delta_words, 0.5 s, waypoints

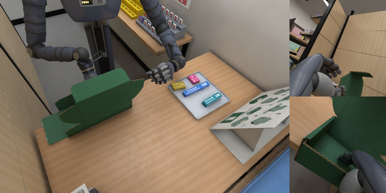R -201 723 558, 5 100 -8, 53 -9 -85, 96, tips 16 -12 123, 21 105 124, 4 107 125, -12 107 122, -28 103 103. L 44 536 538, -91 9 -41, -26 63 73, 29, tips 15 -25 124, 21 -69 125, 4 -69 125, -12 -70 121, -27 -71 110. Base. Camera 734, 3 79 61, 100 -4 0

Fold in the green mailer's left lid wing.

R left 1 down 14 away 2 tipaway 3 tipleft 2t499500500i500500500m502495503r500499500l500501499 L right 5 down 27 near 8 tipaway 19 cw 4 tipleft 10 open 1t500500500i500500500m500499499r500500500l500500500 B500500500
